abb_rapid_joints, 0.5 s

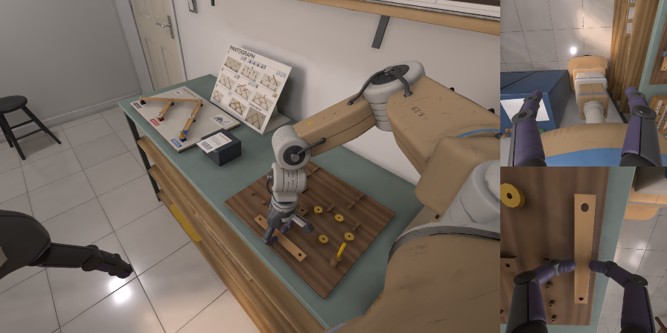R joints 85 53 -119 108 -58 -13 50, 317 -358 34, 1 0 -100, -3 100 0, 18, tips 0 -19 131, 0 15 131. L joints 127 2 -89 104 -81 36 -74, 284 48 350, -1 0 -100, 0 -100 0, 126, tips 0 75 146, 0 -74 147. Torso joints 584. Base. Head -40 42. Camera 81 -56 640, 57 -48 -67, -64 -77 0
T_ROB_R: MoveAbsJ [85.4,52.8,-119.2,107.7,-58.4,-12.9,50.2], vmax, fine, tool0;
T_ROB_R: g_MoveTo 17.7;
T_ROB_R: Set_thumb [0.0,-19.1,130.6];
T_ROB_R: Set_index [0.0,15.2,131.4];
T_ROB_L: MoveAbsJ [127.1,1.6,-89.4,104.4,-81.2,36.2,-74.0], vmax, fine, tool0;
T_ROB_L: g_MoveTo 126.1;
T_ROB_L: Set_thumb [0.0,74.5,146.0];
T_ROB_L: Set_index [0.0,-74.0,146.6];
Set_torso [583.6];
Set_base [0.0,0.0,0.0];
Set_head [-40.1,42.1];

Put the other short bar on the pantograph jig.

T_ROB_R: MoveAbsJ [101.9,55.1,-115.8,108.1,-72.1,0.8,35.5], vmax, fine, tool0;
T_ROB_R: g_MoveTo 2.9;
T_ROB_R: Set_thumb [0.0,-14.0,128.2];
T_ROB_R: Set_index [0.0,7.7,127.9];
T_ROB_L: MoveAbsJ [126.8,1.6,-89.6,104.5,-81.1,35.8,-74.0], vmax, fine, tool0;
Set_torso [585.7];
Set_base [-0.2,0.0,0.0];
Set_head [-40.0,42.1];
